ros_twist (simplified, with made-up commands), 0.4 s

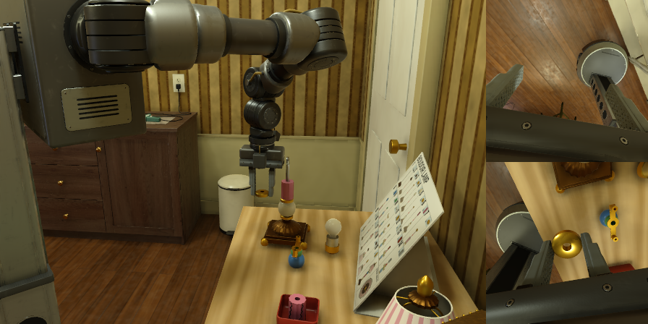R 472 -101 951, 0 0 -100, 65 -76 0, 37. L 333 477 1274, 0 0 -100, 0 -100 0, 110. Base. Camera -174 -912 1364, 56 77 -31, 81 -59 -1

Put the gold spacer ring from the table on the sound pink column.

right_twist: {linear: {x: 0.142, y: 0.038, z: 0.172}, angular: {x: 0.00, y: 0.00, z: 0.00}}
right_gripper: {position: 0.033}
left_twist: {linear: {x: 0.000, y: 0.000, z: 0.000}, angular: {x: 0.00, y: 0.00, z: 0.00}}
left_gripper: {position: 0.110}
cmd_vel: {linear: {x: 0.000, y: 0.000}, angular: {z: 0.000}}
